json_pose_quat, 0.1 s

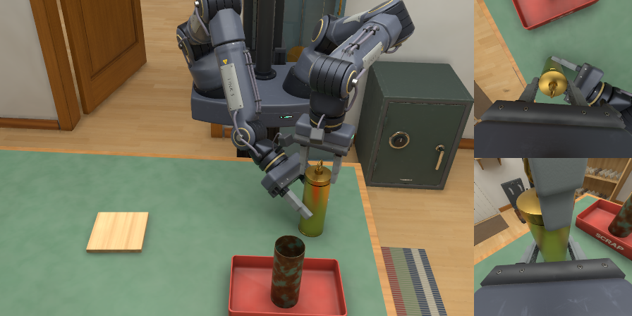R 620 77 911, 60 65 -46, 73 -68 0, 55. L 618 76 1006, 0 0 -100, -46 -89 0, 57. Base. Camera 1414 -120 1623, -81 2 -59, 2 100 1
{"right": {"position": [0.620, 0.077, 0.911], "rotation": [0.207, -0.785, -0.341, -0.475], "gripper": 0.055}, "left": {"position": [0.618, 0.076, 1.006], "rotation": [0.000, 0.972, -0.235, 0.001], "gripper": 0.057}, "base": [0.000, 0.000, 0.000]}

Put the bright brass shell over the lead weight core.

{"right": {"position": [0.620, 0.077, 0.908], "rotation": [0.205, -0.786, -0.341, -0.472], "gripper": 0.049}, "left": {"position": [0.619, 0.076, 1.006], "rotation": [0.001, 0.972, -0.234, 0.001], "gripper": 0.067}}
